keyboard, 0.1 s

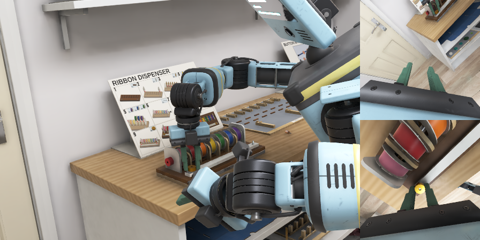R -6 467 1142, -1 100 0, 99 1 15, 25. L -8 377 713, -46 50 73, 71 71 -4, 40. Base. Camera 523, -2 28 96, 100 8 0

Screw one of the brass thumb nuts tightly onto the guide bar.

R> e2 z15
